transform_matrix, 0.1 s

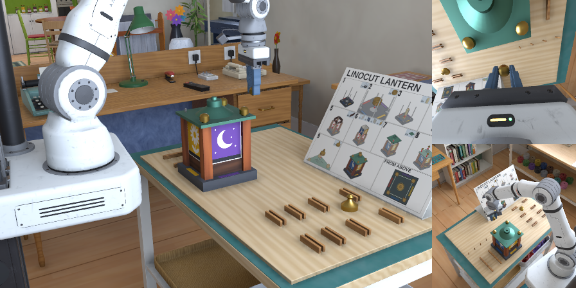R 554 148 1057, 1 0 -100, 5 100 0, 23. Base. Camera -30 -1060 1368, 34 88 -33, 93 -37 -3
matrix: -0.999 0.047 0.007 0.554 0.047 0.999 0.004 0.148 -0.006 0.004 -1.000 1.057; gripper: 0.023
base: 0.000 0.000 0.000

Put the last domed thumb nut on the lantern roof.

matrix: -1.000 -0.023 0.006 0.504 -0.023 1.000 0.004 0.156 -0.006 0.004 -1.000 1.083; gripper: 0.014
